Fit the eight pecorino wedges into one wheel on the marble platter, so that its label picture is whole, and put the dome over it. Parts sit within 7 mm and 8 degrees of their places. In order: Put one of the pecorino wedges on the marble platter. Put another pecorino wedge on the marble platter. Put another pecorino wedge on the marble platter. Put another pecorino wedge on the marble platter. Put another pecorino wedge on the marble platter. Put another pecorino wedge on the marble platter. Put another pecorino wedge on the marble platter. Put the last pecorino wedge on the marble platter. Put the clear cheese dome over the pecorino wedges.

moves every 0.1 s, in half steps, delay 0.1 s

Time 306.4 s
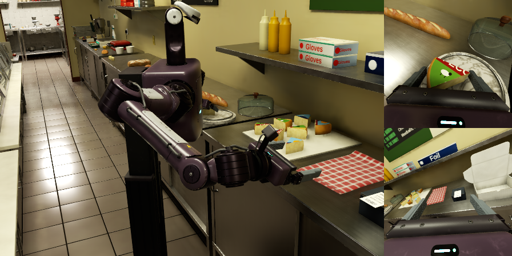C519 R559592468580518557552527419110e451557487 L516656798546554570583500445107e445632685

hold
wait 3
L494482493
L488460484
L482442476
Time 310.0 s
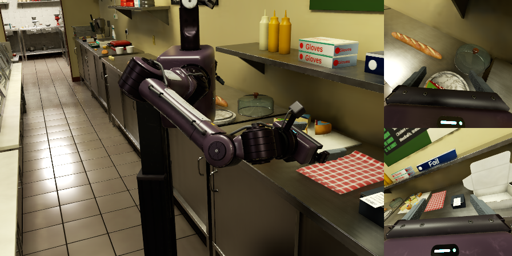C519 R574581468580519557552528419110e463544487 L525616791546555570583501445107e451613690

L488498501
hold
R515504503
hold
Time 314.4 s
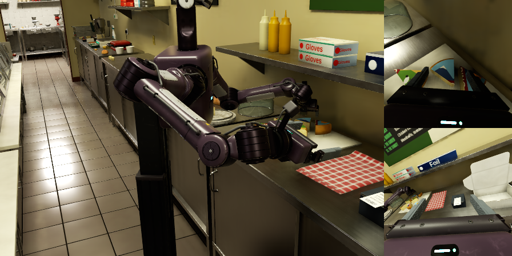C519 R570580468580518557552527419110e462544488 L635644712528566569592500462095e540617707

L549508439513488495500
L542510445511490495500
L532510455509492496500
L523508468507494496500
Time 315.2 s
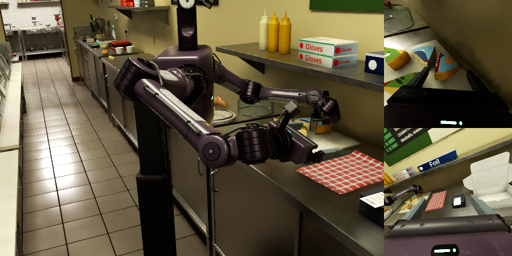C519 R570580468580518557552527419110e462544488 L650647694521554581597500475095e561607691

hold
hold
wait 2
L495500503
hold
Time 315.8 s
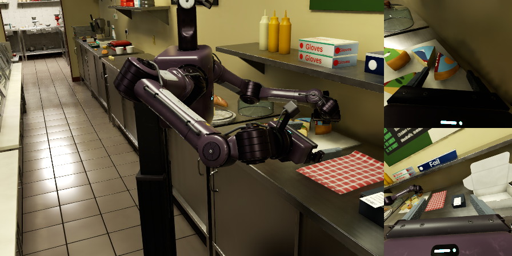C519 R570580468580518557552527419110e462544488 L650647693521554581597500474095e561607691

hold
hold
L502516516
L505534530500498500500
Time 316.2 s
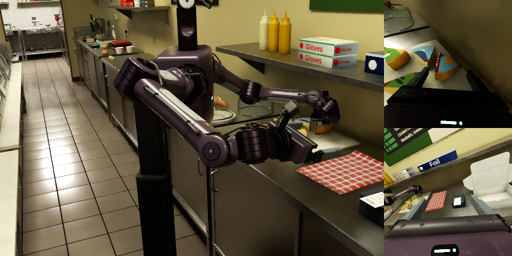C519 R570580468580518557552527419110e462544488 L650648694522555581597500474095e561607692

L505542538
L505544540
L504538534
L504526524
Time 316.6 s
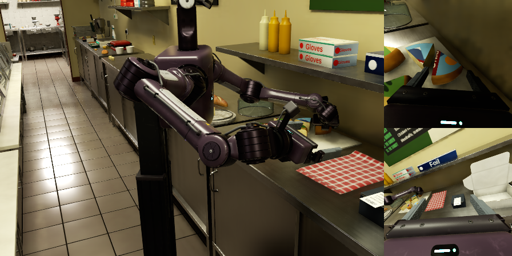C519 R570580468580518557552527419110e462544488 L652656701520554581597500475095e562606692

L501512512
hold
L497500503
L497500503
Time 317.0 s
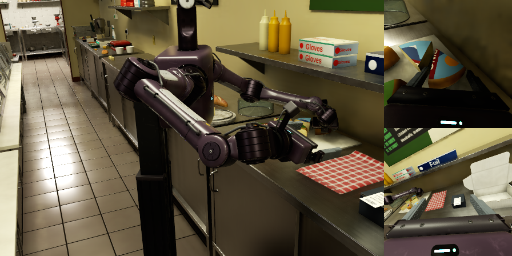C519 R570580468580518557552527419110e462544488 L652660704521554581597500475095e562605692

L497500503500500500472
hold
hold
L498498500
hold
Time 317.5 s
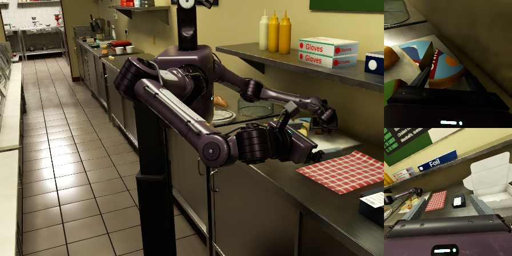C519 R570580468580518557552527419110e462544488 L652660704521554581597500475078e562605692

hold
hold
hold
L499478502500500498500
L499456502
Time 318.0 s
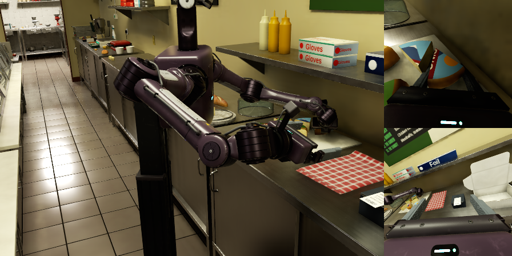C519 R570580468580518557552527419110e462544488 L652660704521554581597500475075e562605692

L495438503
L487428507
R497498503 L463440525
L435460544500498500500
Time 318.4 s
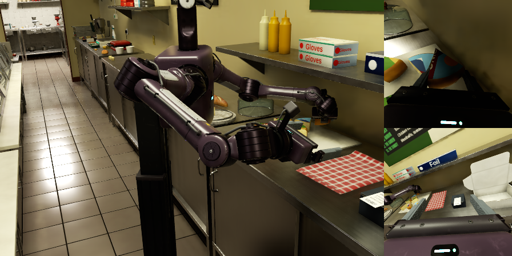C519 R570580468580518557552527419110e462544488 L651646705521555581597499475075e560605696

L417478559500496500500
L412490562500494500500
L410498561500494502500
L410498561502494501500
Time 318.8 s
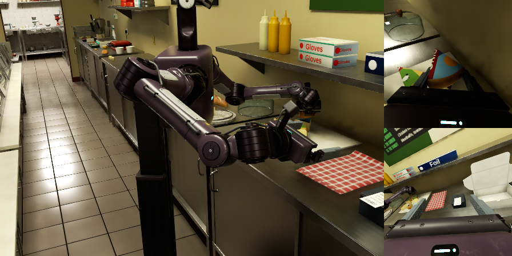C519 R570580468580518557552527419110e462544488 L633642717519555581597499477075e545612708

L410498561502492500500
L412500560500488500500
L410502561500488502500
L408502561500488502500
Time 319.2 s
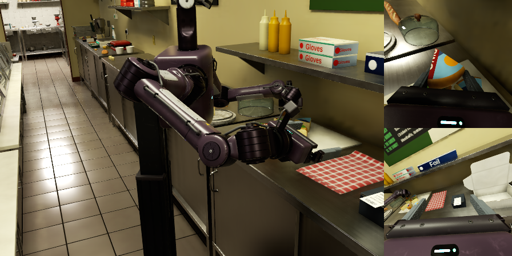C519 R570580468580518557552527419110e462544488 L614642730514555582599499484075e527616716

L408502561500486500500
L407502559500482500500
L407504559500482500500
L408504561500482502500
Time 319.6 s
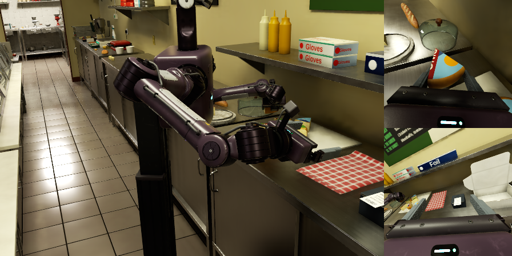C519 R570580468580518557552527419110e462544488 L591642745504555584600499496075e504617720

L407504559500480502500
L407506559500478500500
L407506559500476500500
L407504559500476500500
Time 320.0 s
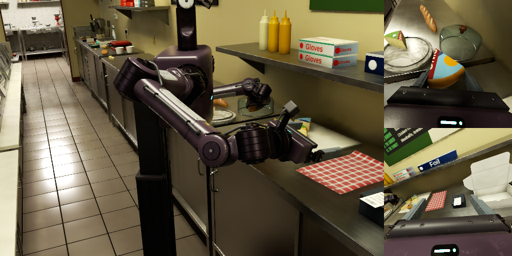C519 R570580468580518557552527419110e462544488 L571643759491555583599499512075e489617719

L407504557500474500500
L406506555500474500500
L410506554500474502500
L418504551500474502500
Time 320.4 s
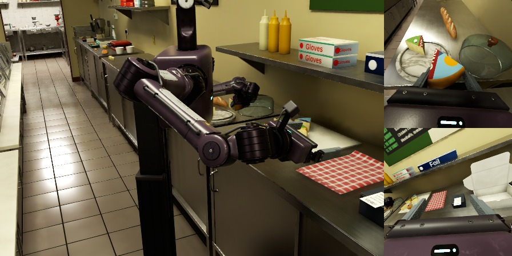C519 R570580468580518557552527419110e462544488 L553643770477555580596499528075e480616716

L432504541500480500500
L450502531500486500500
L471500515
L489498505500496500500
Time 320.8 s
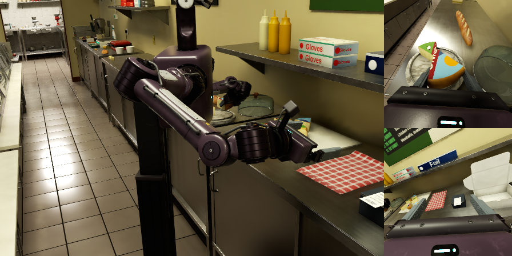C519 R570580468580518557552527419110e462544487 L540644778466555576591500541075e474615714

hold
L498500500
hold
hold
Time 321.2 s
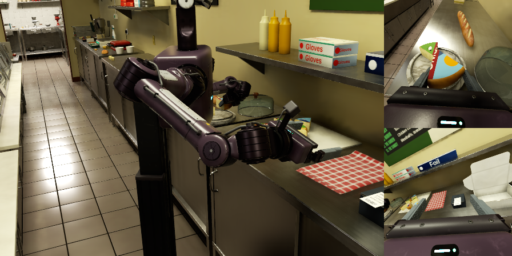C519 R570580468580518557552527419110e462544487 L540644778465555576591500542075e475616714

L497518505
L496540507500500502500
L496548509
L496548509
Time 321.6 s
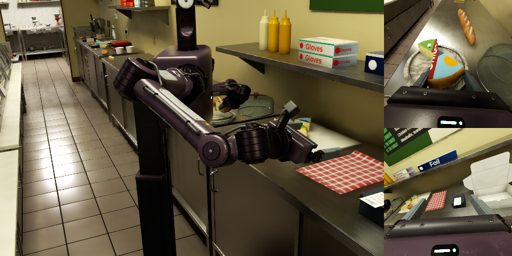C519 R570580468580518557552527419110e462544488 L539650779464554576591500542075e474614715

L496540507
L495528503
L496512501
hold
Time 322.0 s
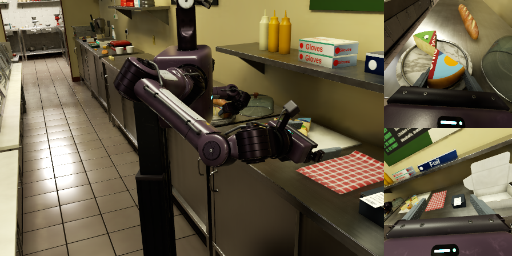C519 R570580468580518557552527419110e462544487 L539658781465554576591500542075e475611718

hold
hold
L496500501500500500514
hold
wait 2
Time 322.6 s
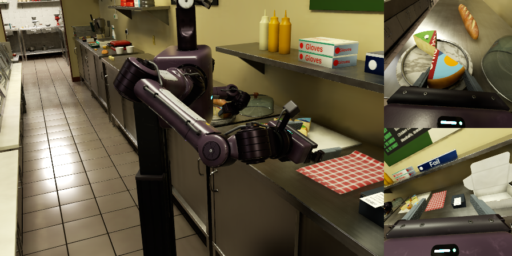C519 R570580468580518557552527419110e462544488 L539658781465555576591500542083e475610719

hold
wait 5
L500502500
hold
hold
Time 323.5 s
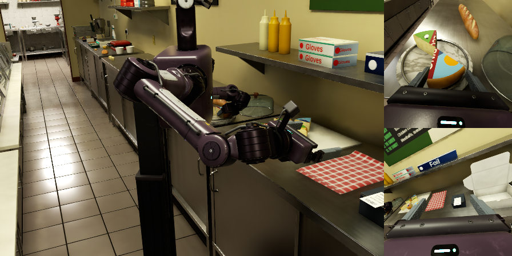C519 R570580468580518557552527419110e462544487 L539658781465554576591500542089e475610719

hold
R491520504494508501500 L502480493
R483544508489516505500 L506460484
R476562512485524508500 L509448477
R473576515482528510500 L507440470
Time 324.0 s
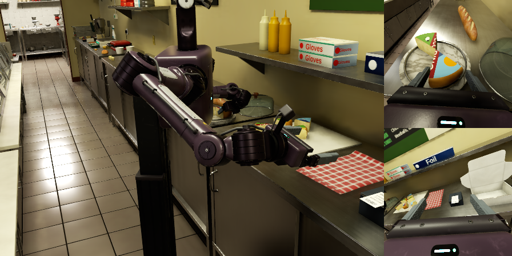C519 R569585469583522552546525415110e461539490 L540654779465555576591500542089e475612717

R469588516479532515500 L488432466
R467596516479534517500 L465432465498500499500
R464598515480534519500 L450438471
R462596515482534521500 L443446475498500499500e465514449
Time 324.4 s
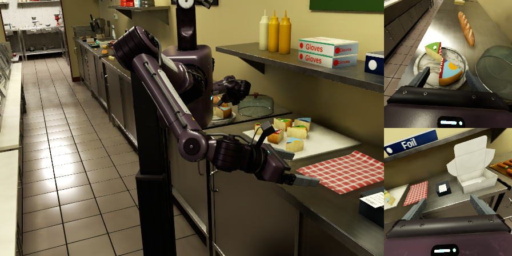C519 R563604472589537526522515404110e463526496 L538640771465556576591500542089e472619708

R462592515484532520500 L448456480e470512454
R464584513486530520500 L462468487e483512463
R472570513490524517500 L480482494500500500500e493508481
R480554511493518514500 L494494499e497502495
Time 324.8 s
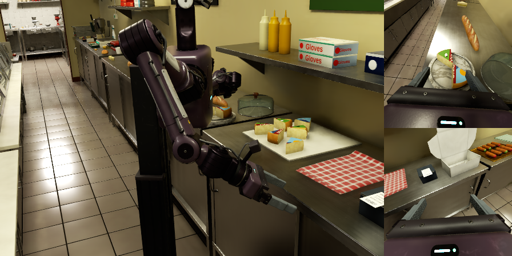C519 R554627476584553496494503400110e467523496 L527629766466557575591500541089e466623697

R489530507 Le498498500
R495508503499502502500
hold
R498498500
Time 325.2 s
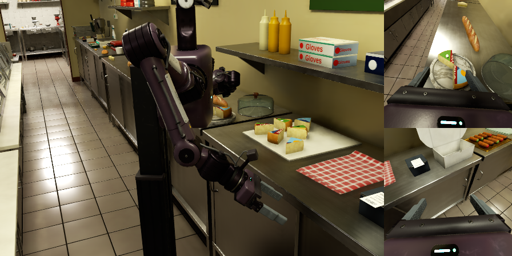C519 R552633477581557490488500401110e468524495 L526629766466557575591500541089e466622697

hold
hold
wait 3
R499494502 L498496500e500498500
R499482502e499484502 L498484500e500486500
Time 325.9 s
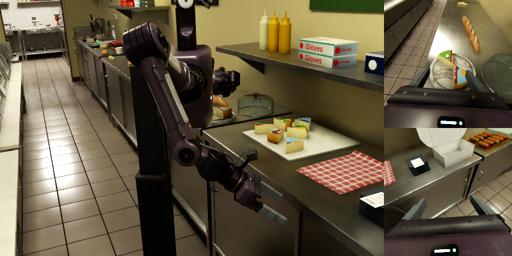C519 R552632477581557490488500401110e468524495 L526629766466557575591500541089e466622697

R498466500e499468502 L498468500e502470500
R498454500e499456502 L498456500e504462499
R498446500e498450507 L498448500e506462499
R500452500e499454504 L499454502e502460500
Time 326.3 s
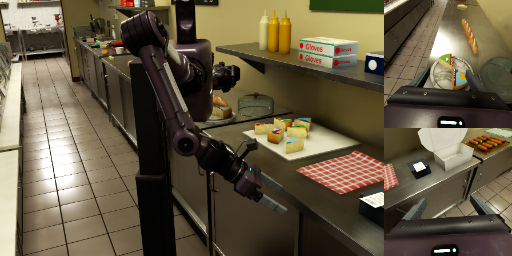C519 R552624477581557490488500401110e467517496 L526621766466557575591500541089e467617697

R500460502e500460500 L499460502e500460502
R499462502e500462500 L498462500e500460502
R498462500e500462500 L500462500e500460500
R498462500e500462498 L498464500e500460500
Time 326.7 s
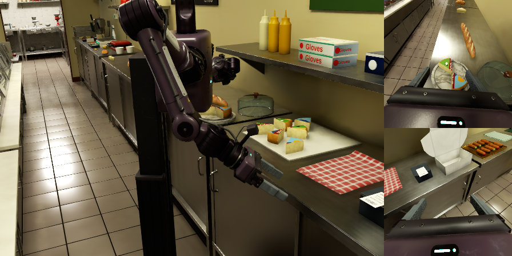C519 R552615477581557490488500401110e467508497 L526611766466557575591500541089e467608697

R498470500e502468493 L498472500e494456501
R498486500e502484491 L498486500e493468504
Le499488502
hold
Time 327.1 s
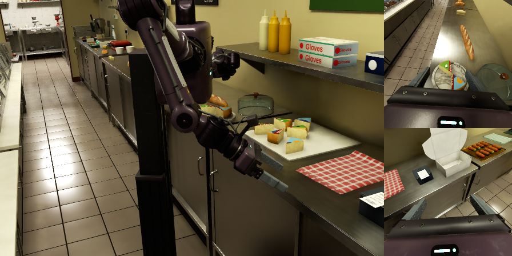C519 R552610477581557490488500401110e468502495 L526607766466557575591500541089e466600697

hold
hold
hold
B499503507
B496509520
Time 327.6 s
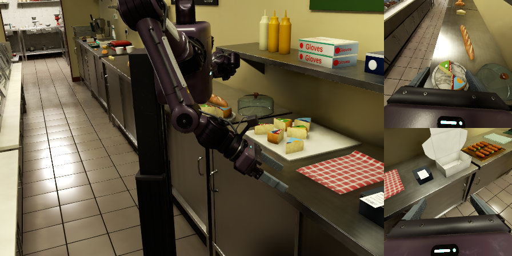C519 R552610477581557490488500401110e468502496 L526606766466557575591500541089e465600698

R499496504 B492517536
L496504511 B488523550
B485527560
B484530565
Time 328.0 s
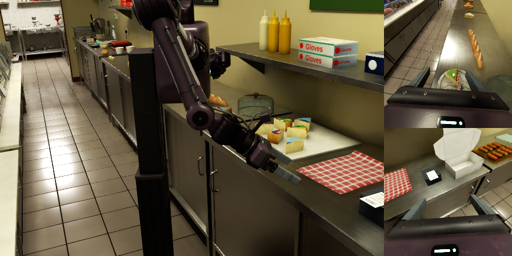C519 R564610491582557499498500400110e477501502 L508606776459557571586500550089e455600703

B484530566
B485528563
B487524555
B490519543
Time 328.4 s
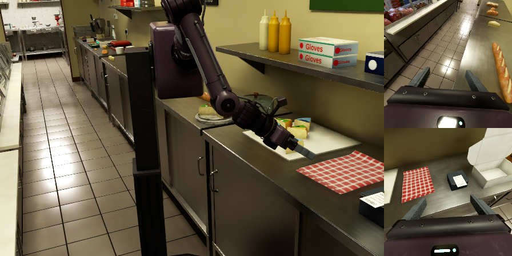C519 R581610529580557516520500402110e496502521 L463607795444557560573500568089e426600710

B493513528
B497506513
B500504510
B500510521
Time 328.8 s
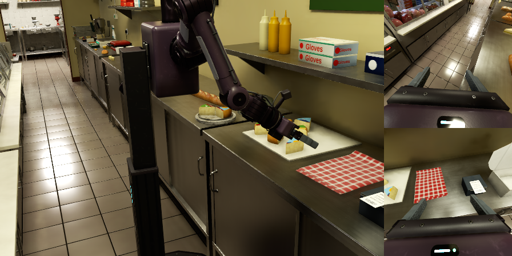C519 R584609542579557522527500404110e500502526 L447607798440557556568500573089e419600711

B499519537
B498526551
B498531561
B497534566
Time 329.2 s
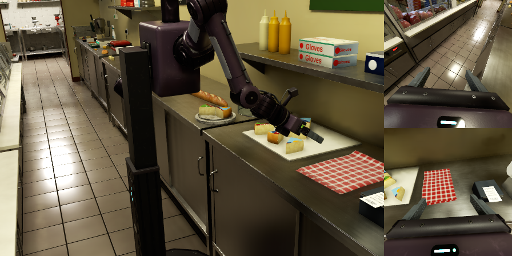C519 R593611560576557531537500407110e509501537 L430606801434557550560500580089e410600713

B497534566
B497531562
B498526553
B498521542
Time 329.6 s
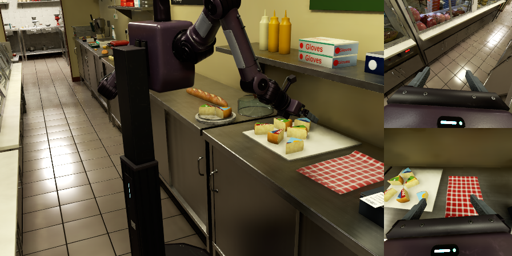C519 R598609603569557545555499417110e522501561 L391607806426557535543500590089e390600713

B499513527
B500506512
B502504510
B504509521
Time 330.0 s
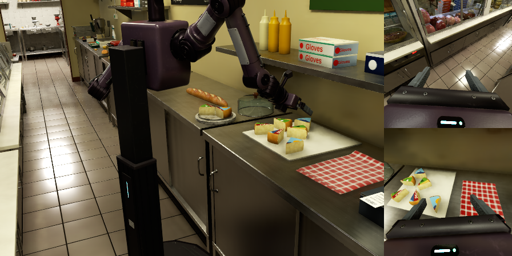C519 R599610621564557551563500422110e527502574 L373607804423557528534500594089e381600712

B507517538
B509524551
B510529561
B510531566
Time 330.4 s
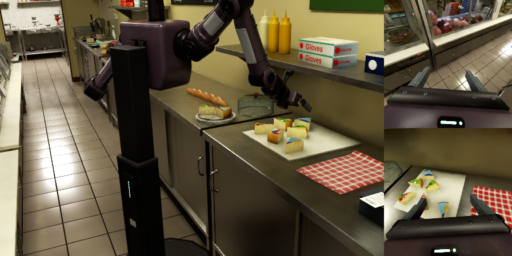C519 R601610647557557559572500431110e536501596 L354606800420557518522500598089e370600711

B510532567
B510530563
B508525555
B506520545
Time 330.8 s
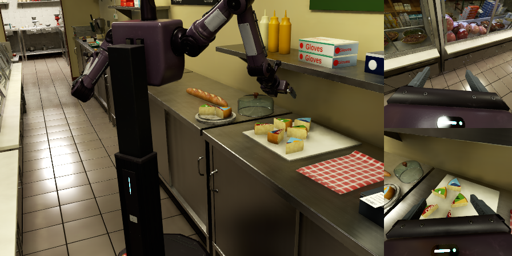C519 R595610688545557568583500445110e541501619 L325607794418557503504500600089e360600708

B505513531
B503506515
hold
hold
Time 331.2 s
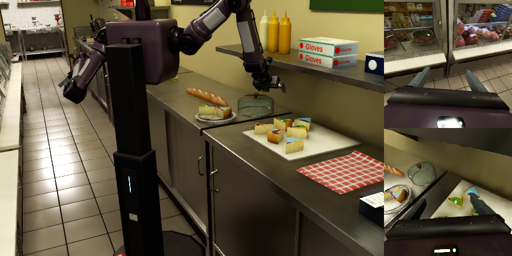C519 R590609708538557572589499453110e543501635 L309607786418557495494500600089e354600705

hold
hold
hold
R495510489493506504461
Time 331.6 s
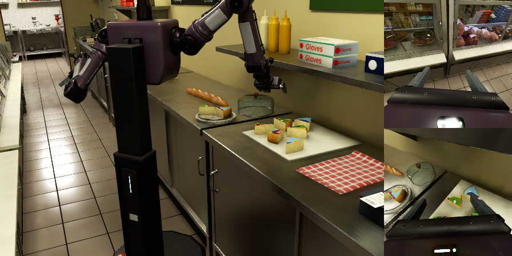C519 R591610707538557573588500453110e543501635 L311606785418557495494500600089e354600705

R495526472483514508500
R495538462477520514500
R496546456472522519500
R492554448469526524500
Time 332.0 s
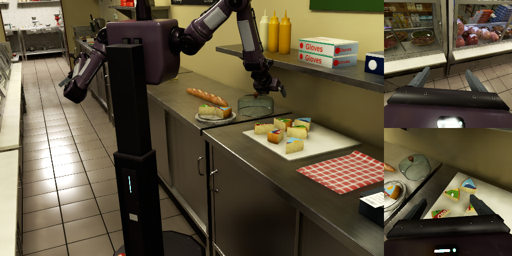C519 R590615702541567562584500445101e543499637 L310606786418557495494500600089e354600705

R489558445467528526500
R489558445466530529500
R489558445469530532500
R487556447471530534500
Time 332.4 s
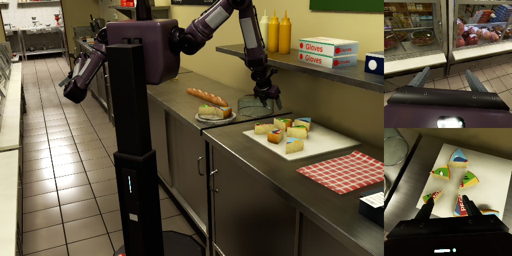C519 R588628691535587535570500429071e545499641 L310606786418557495494500600089e354600705

R485556448471530534500
R486554452475528533500
R485548456481526531500
R487538464486522526500
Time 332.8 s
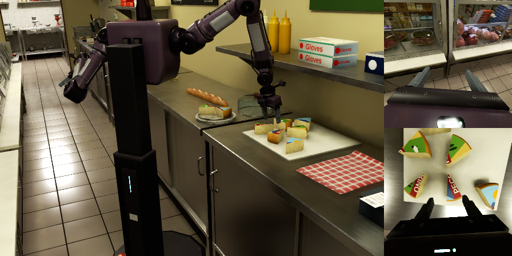C519 R585641680516598510552500415071e553506645 L311606786418557495494500600089e354600705

R490530474489516521500
R492516485493508512500
R494506493
hold
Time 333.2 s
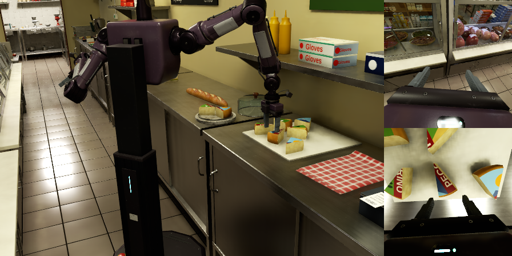C519 R583648674500600500541500409071e558513645 L311606786418557495494500600089e354600705

R498498499500500500500
hold
hold
hold
